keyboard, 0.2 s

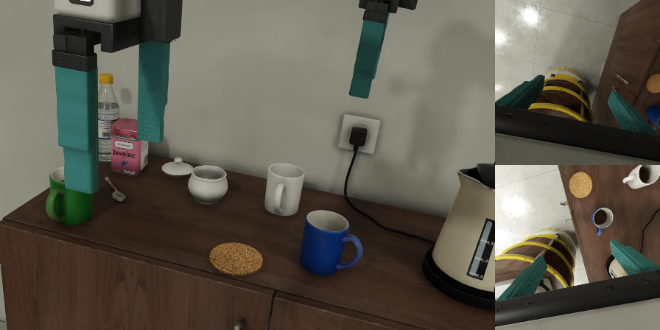R 181 158 703, -1 100 1, 29 0 96, 110. L -92 178 415, 0 100 0, 27 0 96, 110. Camera 1363, 4 40 92, 99 -11 0

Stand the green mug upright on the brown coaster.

R> a33 f16 w11 i1 e3 j2
